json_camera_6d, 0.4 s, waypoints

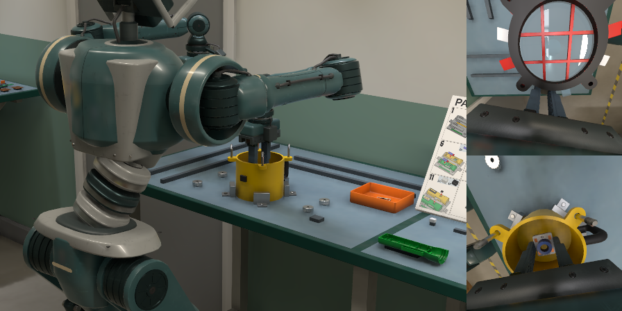R 67 30 1994, 0 96 28, 66 -21 72, 35. L -99 -162 2197, -1 96 29, -83 15 -53, 15. Base. Camera 659, 1 -96 -28
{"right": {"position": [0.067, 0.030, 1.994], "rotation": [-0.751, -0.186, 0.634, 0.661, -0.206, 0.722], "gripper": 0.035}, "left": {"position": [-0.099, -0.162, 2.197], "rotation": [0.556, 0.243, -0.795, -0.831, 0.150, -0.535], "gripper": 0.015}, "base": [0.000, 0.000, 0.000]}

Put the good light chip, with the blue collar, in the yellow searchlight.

{"right": {"position": [0.066, 0.029, 1.995], "rotation": [-0.752, -0.186, 0.633, 0.659, -0.206, 0.723], "gripper": 0.045}, "left": {"position": [-0.099, -0.162, 2.197], "rotation": [0.556, 0.239, -0.796, -0.831, 0.150, -0.535], "gripper": 0.000}, "base": [0.000, 0.000, 0.000]}
